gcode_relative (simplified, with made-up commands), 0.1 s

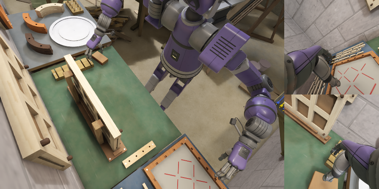R 282 -421 102, 1 8 -100, 100 0 1, 79, tips 15 0 124, 24 94 126, 7 94 125, -10 41 66. L 332 507 252, 37 6 -93, -91 -17 -38, 80, tips 15 0 124, 24 -94 125, 6 -95 125, -10 -40 66. Base. Camera 692 249 927, -45 -26 -85, -70 70 15

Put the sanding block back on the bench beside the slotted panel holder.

T1 G91 G1 X16.4 Y-2.1 Z14.7 A-1.0 B0.0 C-2.5 S79.3
T2 G91 G1 X0.0 Y0.0 Z0.0 A0.0 B0.0 C0.0 S80.6
